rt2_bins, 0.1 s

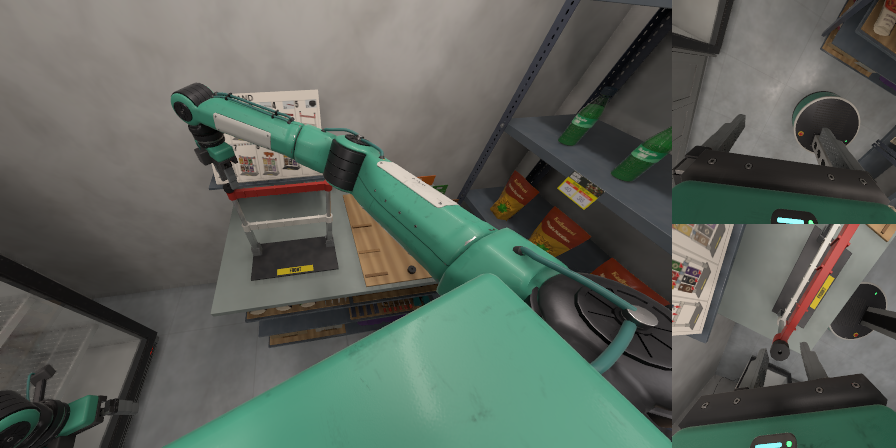R 735 24 1244, 0 1 -100, -92 -38 0, 47. L 344 440 987, 0 0 -100, 0 -100 0, 110. Base. Head -26 49. Camera 127 -29 1653, 59 -29 -75, -43 -90 0

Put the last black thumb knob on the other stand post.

0 118 113 127 128 128 142 147 128 128 128 128 128 128 0 128 128 128 128 128
